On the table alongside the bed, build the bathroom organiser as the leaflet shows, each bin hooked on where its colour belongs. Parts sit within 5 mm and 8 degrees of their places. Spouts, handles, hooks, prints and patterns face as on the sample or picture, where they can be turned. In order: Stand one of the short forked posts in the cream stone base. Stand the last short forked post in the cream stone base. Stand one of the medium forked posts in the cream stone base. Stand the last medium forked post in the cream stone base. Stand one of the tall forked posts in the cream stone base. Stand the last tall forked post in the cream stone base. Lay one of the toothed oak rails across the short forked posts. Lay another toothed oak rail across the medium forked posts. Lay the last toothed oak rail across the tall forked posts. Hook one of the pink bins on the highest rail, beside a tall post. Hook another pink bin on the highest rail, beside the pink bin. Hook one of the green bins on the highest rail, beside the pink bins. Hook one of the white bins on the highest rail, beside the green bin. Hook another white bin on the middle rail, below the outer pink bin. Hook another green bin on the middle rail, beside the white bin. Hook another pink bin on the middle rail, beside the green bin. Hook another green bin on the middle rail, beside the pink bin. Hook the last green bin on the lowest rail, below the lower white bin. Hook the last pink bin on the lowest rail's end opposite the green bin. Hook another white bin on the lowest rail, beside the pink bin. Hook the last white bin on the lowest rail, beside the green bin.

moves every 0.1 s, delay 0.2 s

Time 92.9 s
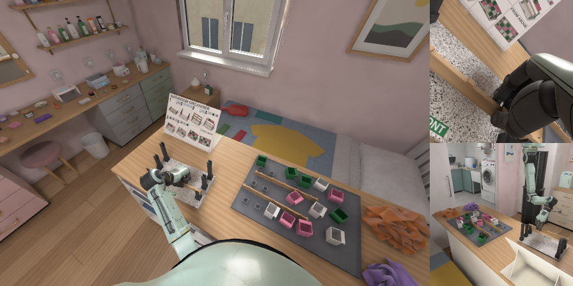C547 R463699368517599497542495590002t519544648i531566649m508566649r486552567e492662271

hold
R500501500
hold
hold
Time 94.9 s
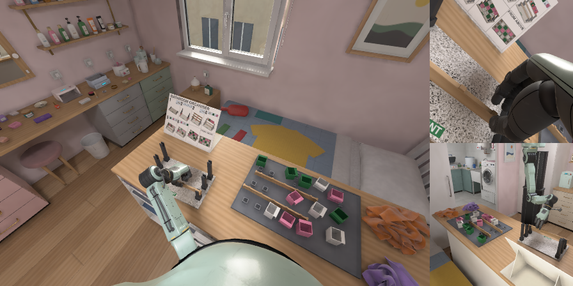C547 R463692368517599497542496590017t519538648i531574650m508575649r487548579e491661272

R537472497500502501500t501508498i499496499m500497499r500500497
R547487496501503501500t499500500i501500500m500499500r501500500
R552499495501503502500t499496501r500500501
R552505495500502502500i501503501
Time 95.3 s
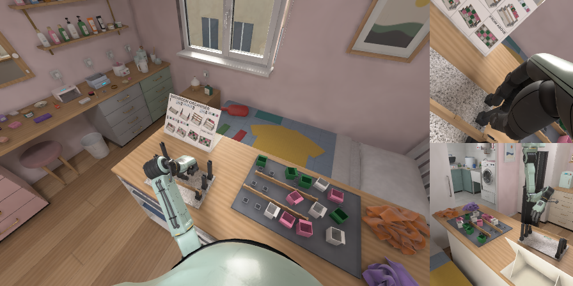C547 R475677367515599497544496590009t520544647i530571649m508572649r487548578e493661274

R551509495501503502500t500497501
R551511496501503501500m500501500
R550512496501503501500
R550512495501503502500
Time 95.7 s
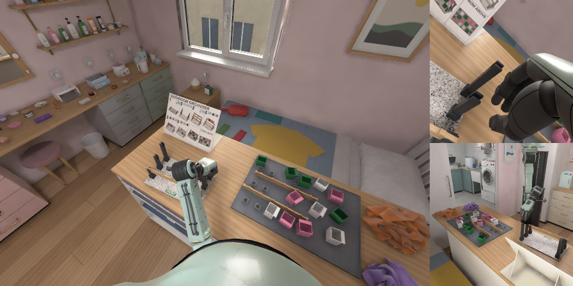C547 R498680365511599498548497588016t519539649i531574650m508573650r487548580e502664266

R550513495501503502500
R550514495501502501500
R550515496501502501500
R550515496502503501500
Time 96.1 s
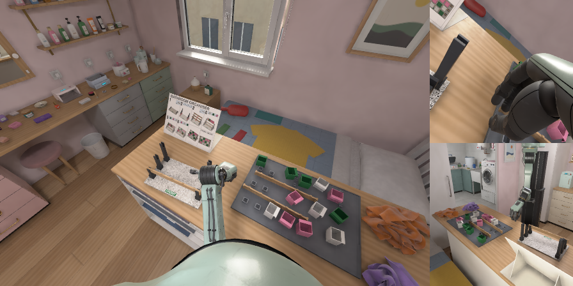C547 R520685363507600498551498586017t519538649i531574650m508574650r487548580e508666259

R550515495502503501500
R550516495501503501500
R549516495501503501500
R549516496501503501500
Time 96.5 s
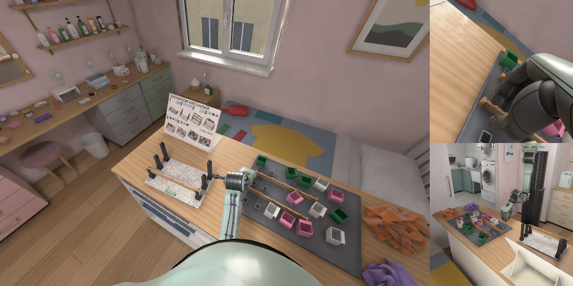C547 R542692361504600500555498584017t519538649i531574650m508574650r487548580e511666255

R548517496501503501500
R547518496501502501500
R539517497501502501500
R526516498501502500500
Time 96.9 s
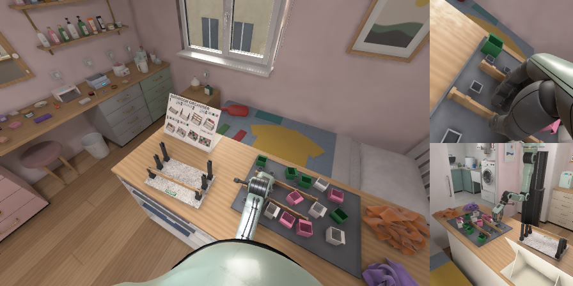C547 R564700359501600500558499581017t519538649i531574650m508574650r487548580e514666256

R513511499
R504505500
hold
hold
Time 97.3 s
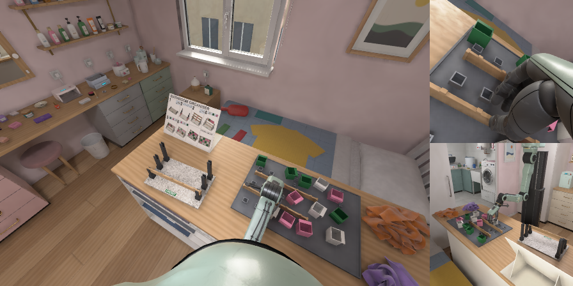C547 R574705358500600502560499580017t519538649i531574650m508574650r487548580e517666257

hold
R500509500
R501517500
R500519500
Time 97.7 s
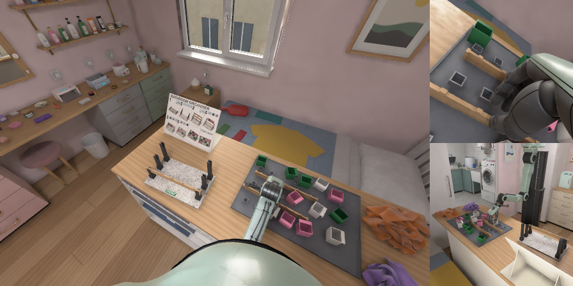C547 R574706358501600502560498580017t519538649i531574650m508574650r487548580e517666257

R500517500t500503500i500498500m500499500
R500513499501500499500t500506500i500494500m500496500
R500510499
Rt500505500i500494500m500495500
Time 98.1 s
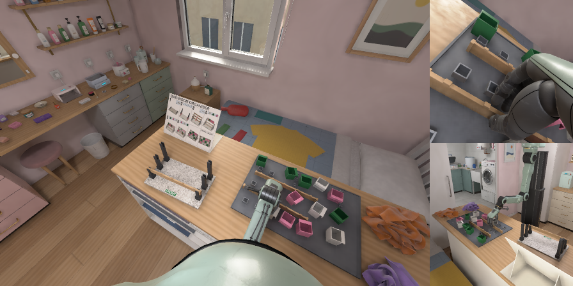C547 R574714358501600502560498580014t519540649i531573650m508573650r487548580e516666256

Rt500505500i500494500m500495500
Rt500500499i500499500m500495500
Rt501508497i499496498m500498498r500500499
R500501500t502517494i498493497m499495497r500500496
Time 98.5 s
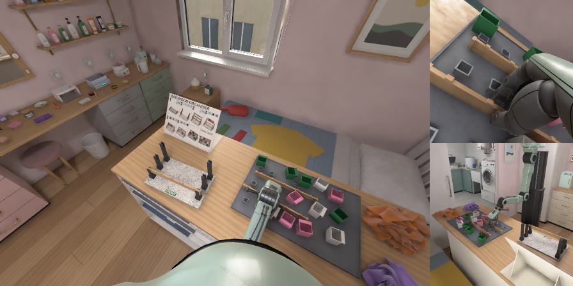C547 R574716358502600502560497580005t519544650i532567651m508568650r487548580e516666256

Rt503524491i497490496m499492495
R500498500r500500496
R500490500i498489496r500500497
R498480502t503521493r500500497
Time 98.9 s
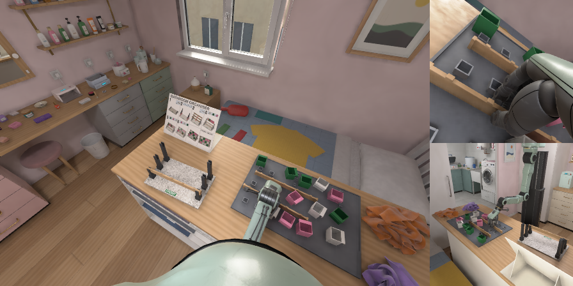C547 R574716358502600502560497580003t519546648i531567650m508568649r487549576e516666256

R489473511r500500497
R479469521500499500500r500501497
R471469526
R467470528499499500500r500501497
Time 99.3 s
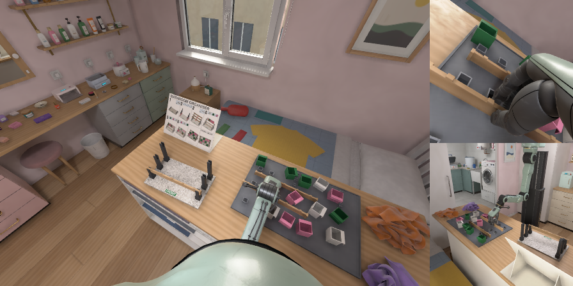C547 R571707362502600503559497580003t519546649i531567650m508568649r487549572e516666257

R464471528499498500500
R463470527
R462471525500499501500m499490495r500501498
R461472524500498501500
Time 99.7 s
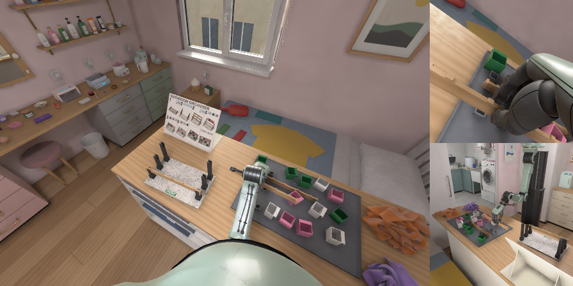C547 R556693373502600502558497582003t519546649i531567650m508569649r487550569e517664266

R460473523
R459473522500498500500
R458473520
R457474518500499500500
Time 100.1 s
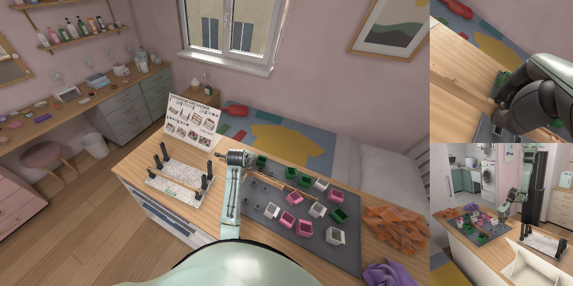C547 R538681384502600502556497583003t519546649i531567650m507568649r486551568e514662276

R456475516500498501500
R455475515
R455475513500499500500
R454476512499498500500
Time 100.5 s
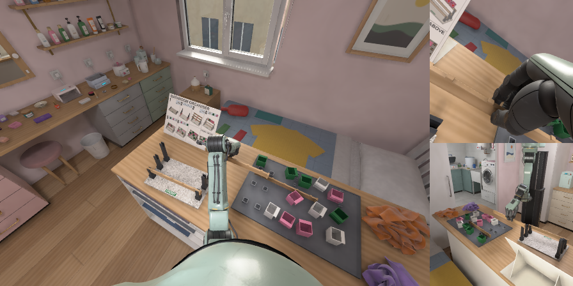C547 R519670392502600502554497584002t519546649i531567650m507568649r486551567e509658287

R453477510
R452477509500499500500
R451479507500498500500
R451480505
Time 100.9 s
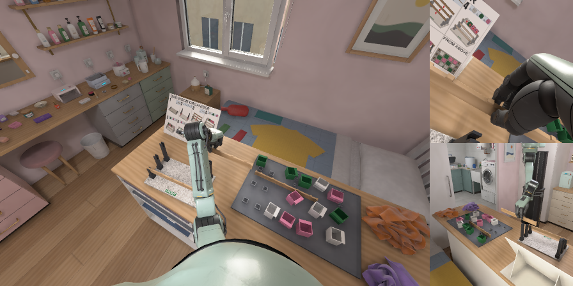C547 R498659397502600502553498585002t519546649i531567650m507568649r486551567e500652297

R450481503500498500500
R449483501
R449487499
R448492498500498501500
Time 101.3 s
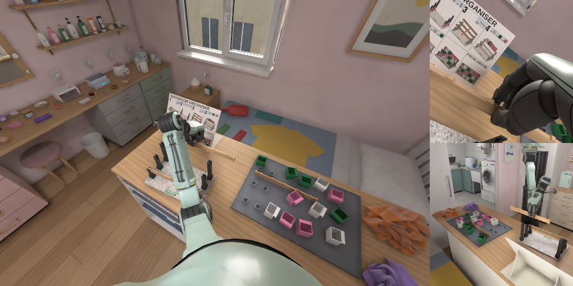C547 R476650399502600502551497586002t519546649i531567650m507568649r486551567e489646304

R449503496
R454516494500499500500
R466532495500499500500
R479544497
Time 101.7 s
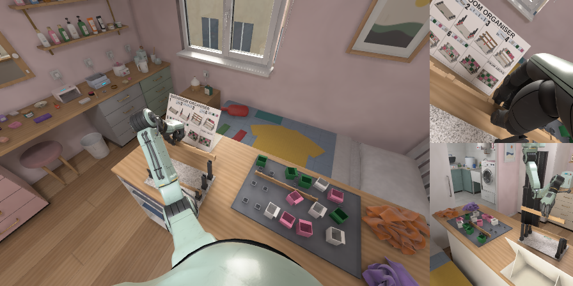C547 R453650397502600502549497587002t519546649i531567650m507568649r486551567e477640305

R491550498
R497548499
R500537500
R501524500
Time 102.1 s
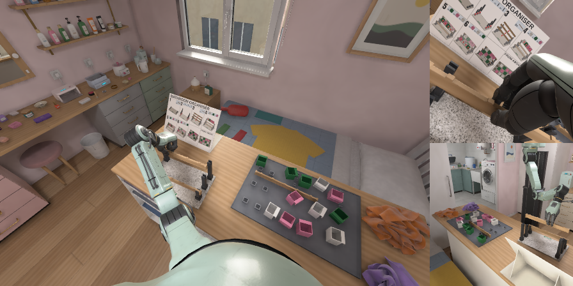C547 R445669396502600502549497587002t519546649i531567650m507568649r486551567e475644300

R501512500
hold
R501499500t502520492i497488495r500501500
hold
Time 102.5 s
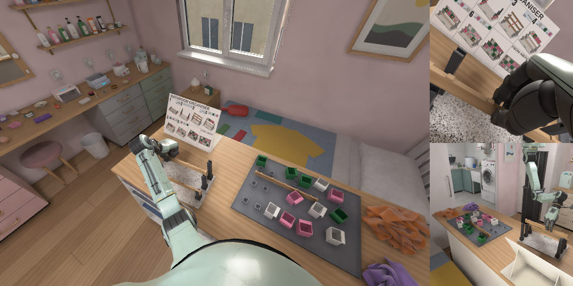C547 R445678396502600502549497587002t519546649i531567650m507568649r486551567e477646297

hold
hold
R500503499501500499500
R499506499503501498500
